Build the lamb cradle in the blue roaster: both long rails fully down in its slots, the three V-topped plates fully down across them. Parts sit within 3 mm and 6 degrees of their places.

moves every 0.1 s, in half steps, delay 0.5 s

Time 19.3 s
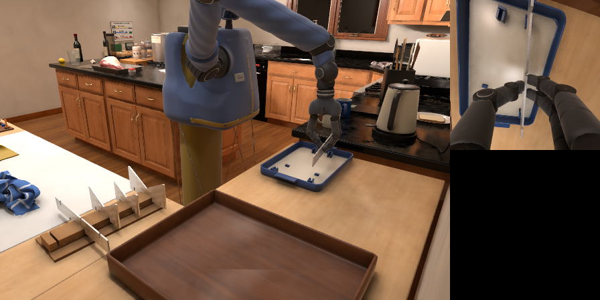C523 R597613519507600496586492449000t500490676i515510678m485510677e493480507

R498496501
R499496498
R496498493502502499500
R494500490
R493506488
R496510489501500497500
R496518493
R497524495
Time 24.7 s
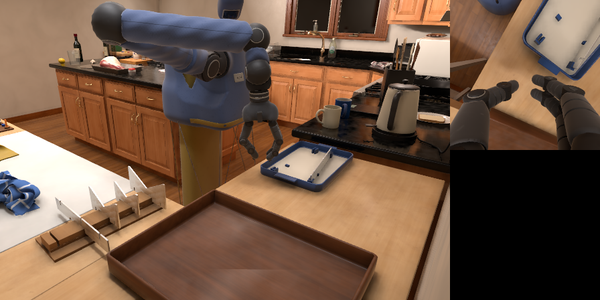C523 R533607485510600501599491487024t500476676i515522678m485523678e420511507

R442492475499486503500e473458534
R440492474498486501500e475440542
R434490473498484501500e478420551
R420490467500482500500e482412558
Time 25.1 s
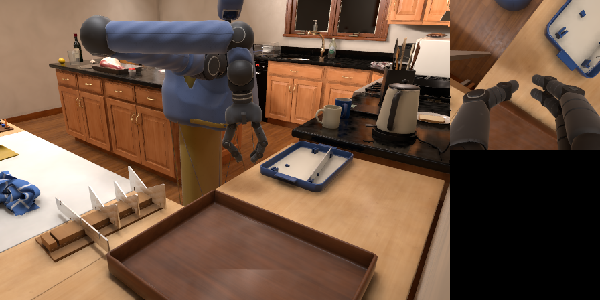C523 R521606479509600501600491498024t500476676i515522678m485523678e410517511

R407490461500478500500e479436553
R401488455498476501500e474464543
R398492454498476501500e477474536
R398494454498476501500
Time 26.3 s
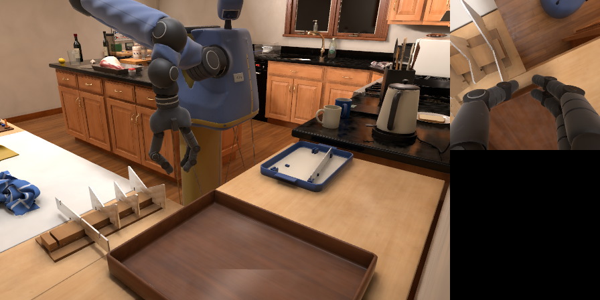C523 R467603454508600504591491541024t500476676i515522678m485523678e396488537

R398500454499478503500
R401504455497482502500
R403508458497486502500
R413514464498492501500
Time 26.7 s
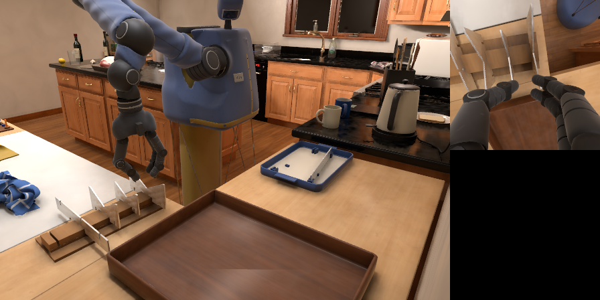C523 R445603444507600505582491557024t500476676i515522678m485523678e397484539

R430520470
R458524482
R481522495
R496510500
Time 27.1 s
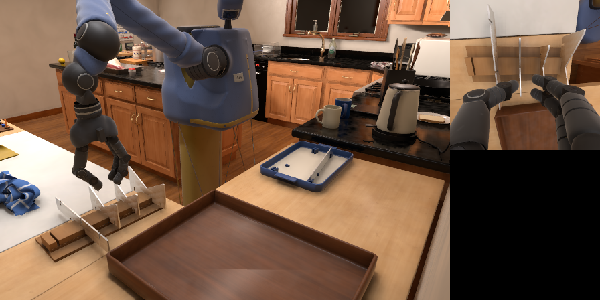C523 R423603433506600506571491570024t500476676i515522678m485523678e401483536

hold
hold
hold
R499498503
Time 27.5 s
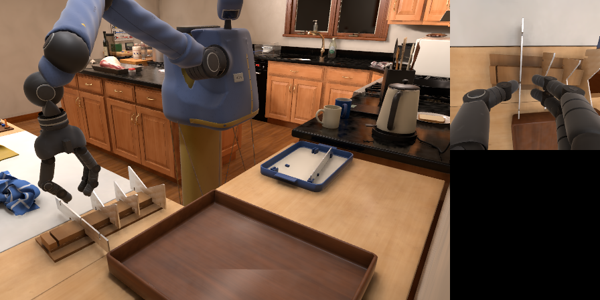C523 R408608426506600506569491572024t500476676i515522678m485523678e403487531

hold
hold
hold
hold
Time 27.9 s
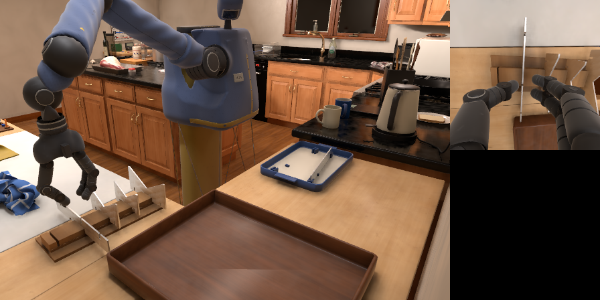C523 R407610425505600506569492572024t500476676i515522678m485523678e402488531

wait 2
R499508503
R499520503500498500500t500504500i500496500m500496500
R499534503i500495500
R499542503498500501500t500504500m500496500
R500544504498500501500t500506498i500495498m500496499
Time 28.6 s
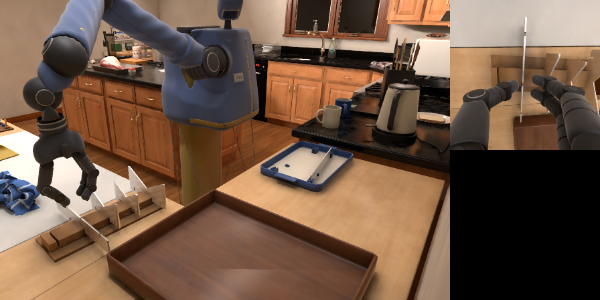C523 R407610425505600506569492572024t500476676i515522678m485523678e402488531

R499536503t500501500i500499500m500499500
R499528503t500505499i500495499m500496499
R500518504t500498501i500502501m500501501
R500506504i500502501m500501501
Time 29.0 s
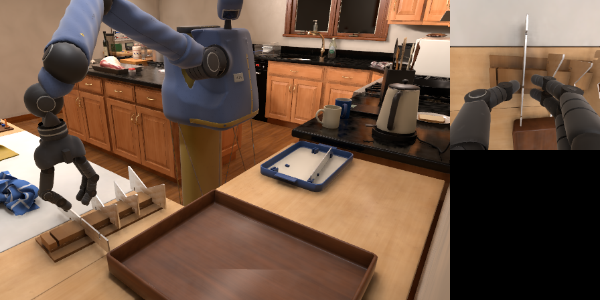C523 R407614425505600506568492573018t500479676i515520678m485520678e402491529

R499498503m500501501
Ri500501500
Rt500503501i500495500m500496500
Rt500504501m500494500
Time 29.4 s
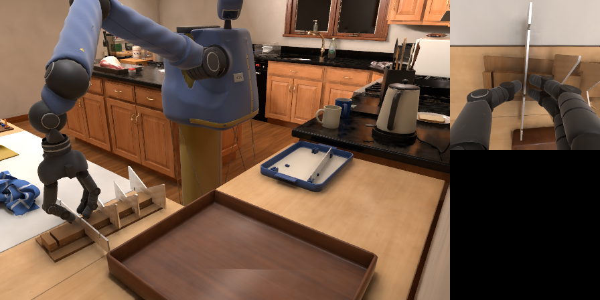C523 R407624425505600506568493573011t500483676i515516677m485517677e400495528

Rt500505500i500495500
Rt500506500i500494500m500494500
Rt500506500i500495500m500494500
Rt500501500i500498500m500499500
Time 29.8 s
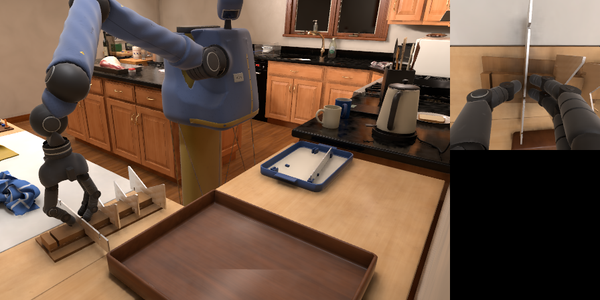C523 R407625425505600505568493573013t500482676i515517678m485517678e400496528

Rt500510495i500492496m500492496
Rt500521488i500484491m500483491
Rt500528483i500478488m500478488
Rt500527484i500479489
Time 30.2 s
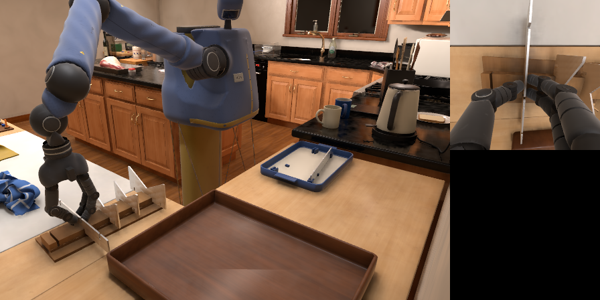C523 R407625425505600505568493573002t500487677i515511679m485511679e400496528

Ri500478490m500478489
hold
hold
hold
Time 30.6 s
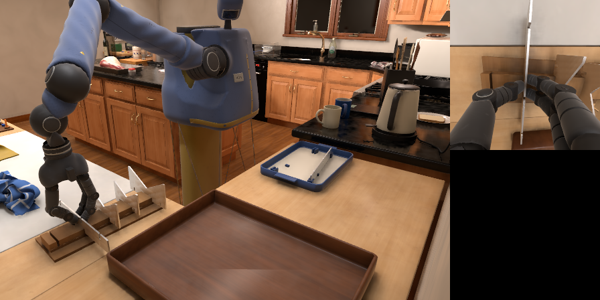C523 R407625425505600505568493573000t500489676i515510678m485510678e400496528

hold
R501494502
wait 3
R500482504
R500472504
R499460503
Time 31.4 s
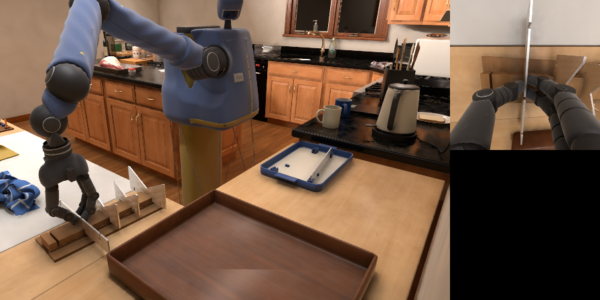C523 R407625425505600505568493573000t500490676i515509678m485509678e400496528

R499452503
R499436503
R500422504
R500418504
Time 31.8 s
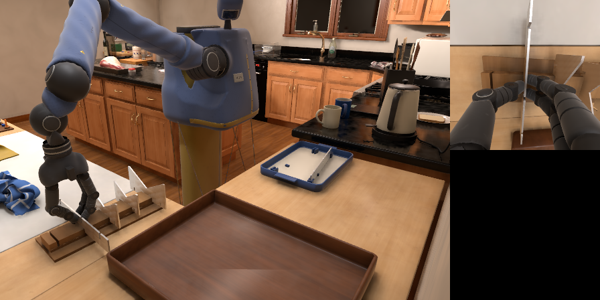C523 R407624425505600505568493573000t500490676i515509678m485509678e400496528

R500426504
R499444503
R501462502
R499480503
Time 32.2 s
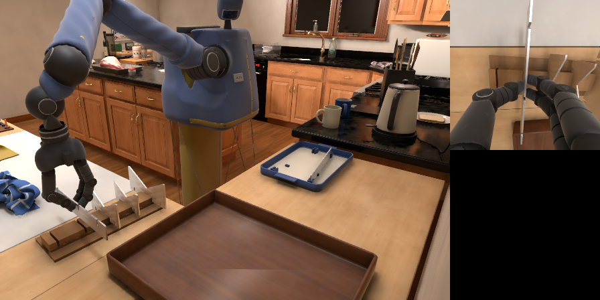C523 R407613425505600505568493573000t500490676i515509678m485509678e401490530

hold
hold
hold
hold
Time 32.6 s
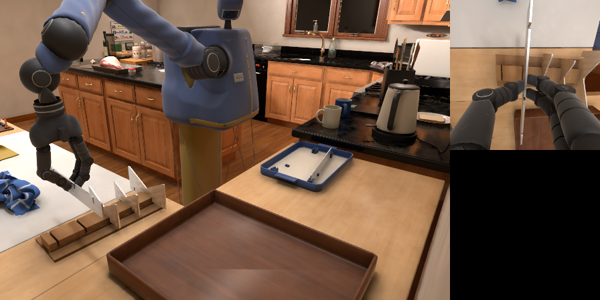C523 R407599425505600505568493573000t500490676i515509678m485509678e405483533

hold
hold
hold
R500496504
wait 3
R513494511
R531494522500498500500
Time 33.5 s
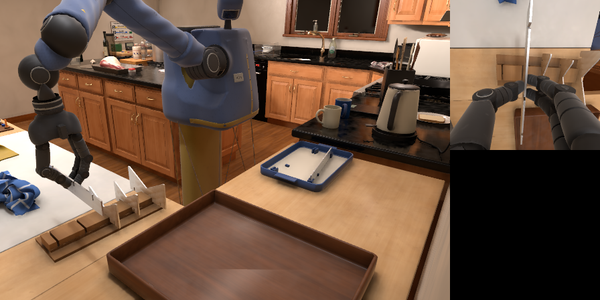C523 R407598425505600505568493573000t500490676i515509678m485509678e405482533

R550492536500496500500
R568492547499492498500
R582492555499484498500
R591494559500478500500
R594496561502474499500
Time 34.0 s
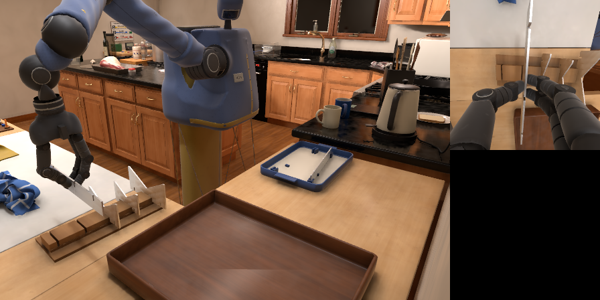C523 R408599426505600505568493573000t500490676i515509678m485509678e405481533

R594494561502474499500
R593494562501472497500
R593494562501472497500
R593494562501472497500
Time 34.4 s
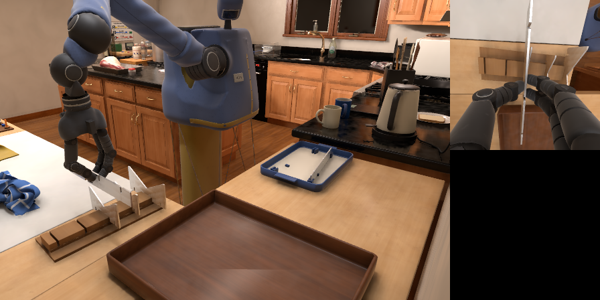C523 R422598435504600505563493577000t500490676i515509678m485509678e402478539

R594494561502472499500e518488492
R593496560502472499500t500526485i500478488e521490488
R594498561501472497500e520496486
R593498562501472497500
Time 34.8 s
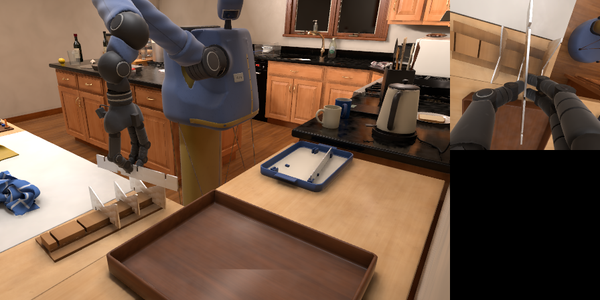C523 R442599448503600506547493588000t500490676i515509678m485509678e402473543

R592496561502472499500
R593496562502472499500
R594498561501472497500
R593500562501472497500
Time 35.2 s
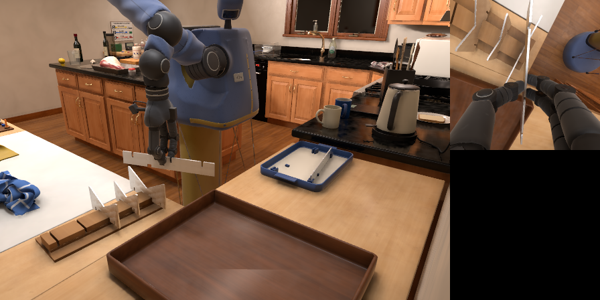C523 R463598461501600507527493596000t500490676i515509678m485509678e405470543

R593500562502472499500
R592500561502472499500e547496469
R594498561501472497500e550494471
R594498561502472496500e554496469
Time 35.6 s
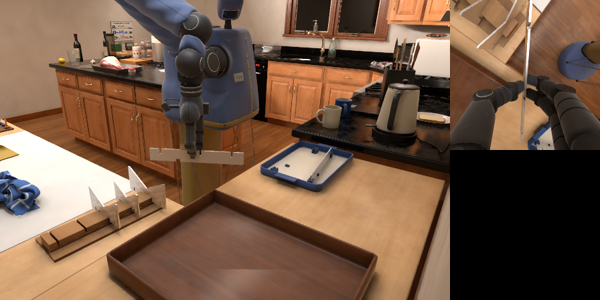C523 R483599474499600507506493600000t500489676i515509677m485509678e411468541

R592500561503472498500e560494468
R592500561502472499500e568492471
R594500561501472497500e573490475
R594500561501472497500e577488477
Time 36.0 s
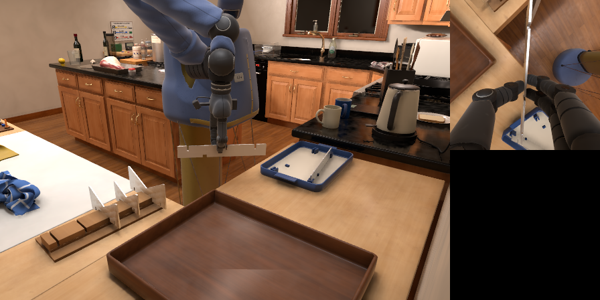C523 R503600487497600507485493599000t500489676i515509677m485509678e420466535

R593498560501472497500e571506467
R592498561501472497500e568518462
R592500561501472497500e570526458
R593502560501476497500e576526459
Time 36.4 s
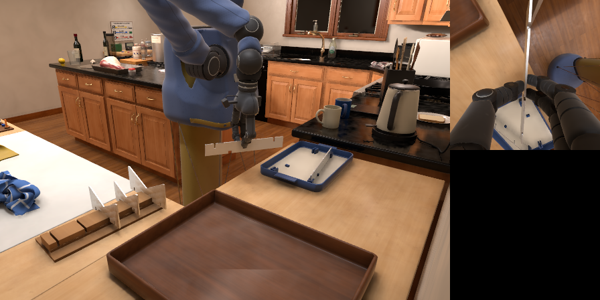C523 R524601500496600507464492593000t500489676i515509677m485509678e435463530

R593504560503482498500e579530460
R590506557503488498500e578532463
R583510554501494497500e579522474
R567520545e565536468
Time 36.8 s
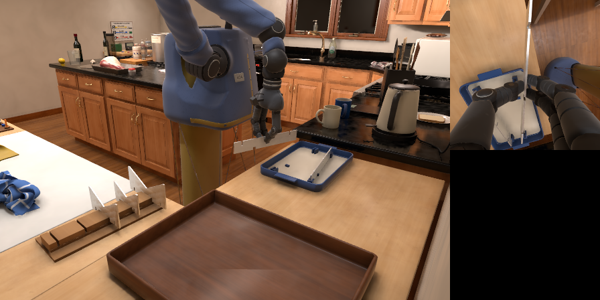C523 R544602513494600506445492583000t500489676i515509677m485509678e453461524

R548528532e542560453
R525530516e517564453
R507524505e502550467
R499510503e496532481
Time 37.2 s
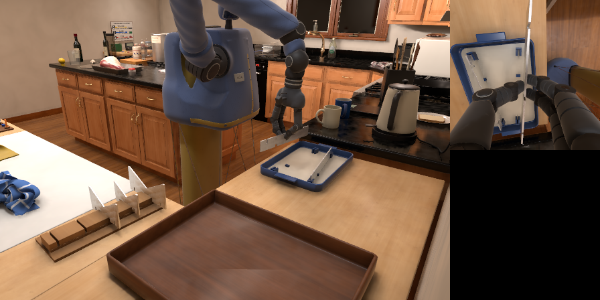C523 R564604525493600505434491574000t500489676i515509677m485509678e472465517

Re495514491
R502494503
hold
hold
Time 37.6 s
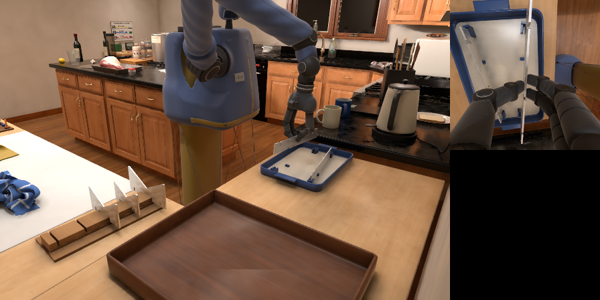C523 R575610532494600505433492574000t500489676i515509677m485509678e483474510

hold
R498496501
hold
hold
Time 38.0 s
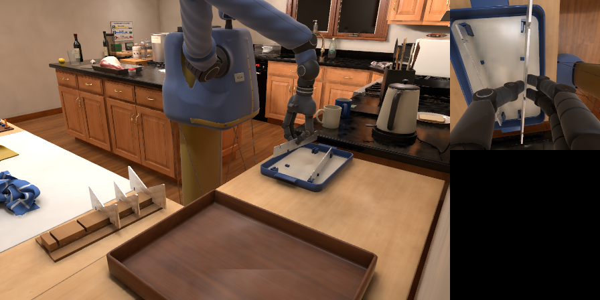C523 R575612532494600505433492574000t500489676i515509677m485509678e483477508

hold
hold
hold
hold
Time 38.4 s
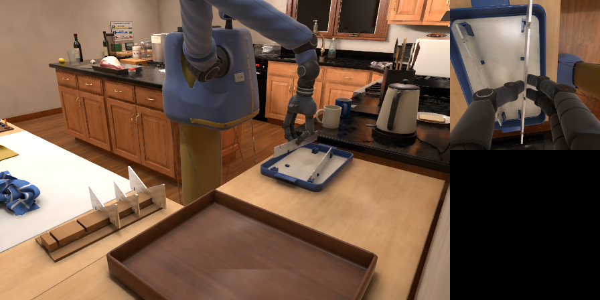C523 R575613532494600506433492574000t500489676i515509677m485509678e483477508

R501506502502500499500
R502516503
R502524503503500501500
R500526504503500501500
R500524504
R500516504
R499512503
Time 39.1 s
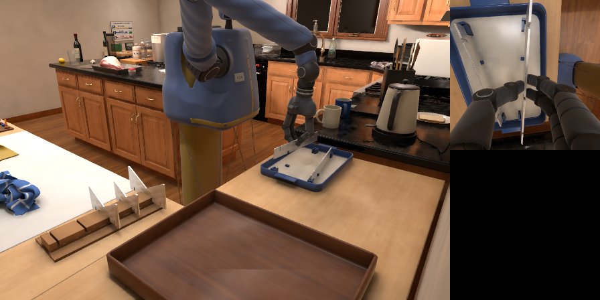C523 R575614532495600506433492574000t500489676i515509677m485509678e483478507

R498514504
R499514503
R499512503
R499512503
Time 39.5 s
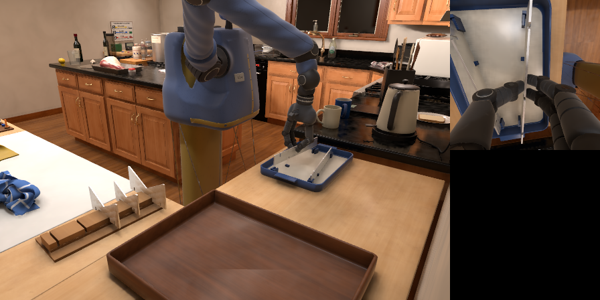C523 R575620532494600508433490574000t500489676i515509677m485509678e486481506

R499514503
R498512501
R498508501
R499500503
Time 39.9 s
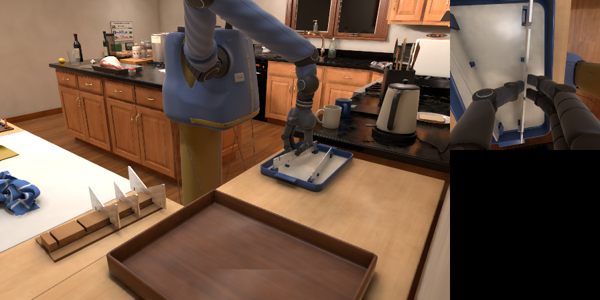C523 R575624532494600508433490574000t500490676i515509677m485509678e488483504

hold
hold
hold
Rt500525486i500478490m500477488
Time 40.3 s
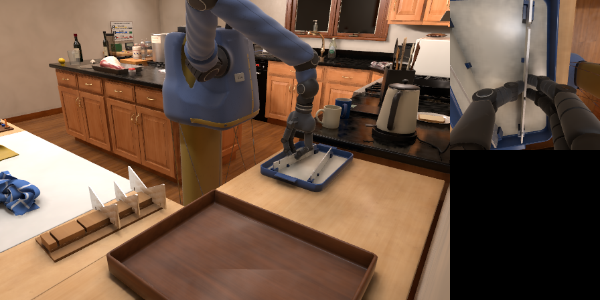C523 R575628532494600508433490574000t500490676i515509677m485510678e489484504

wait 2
R499498503t500513494i500489495m500488495
Rt500501500i500500499m500499500
Rt500499500i500502500m500501500
Rt500498500i500503500m500503500
Rt500497500i500503500m500503500
Rt500495500i500504500m500505500
Rt500495500i500504500
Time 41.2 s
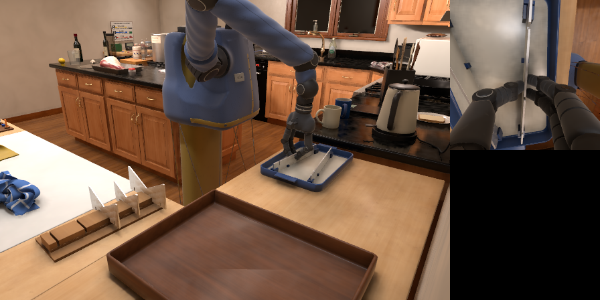C523 R575628532494600508433491574000t500489676i515510678m485510678e489484503

Rt500497500
hold
hold
R499490503t500494500i500506500m500506500
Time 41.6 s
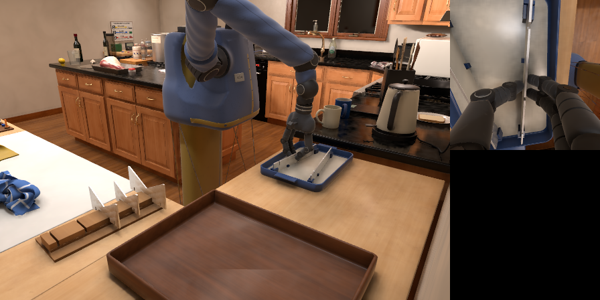C523 R575628532494600508433490574005t500486676i515513678m485513678e489484503

R499476503
R497458502
R489442497e461486508
R471438484500502500500
R441446469500506500500
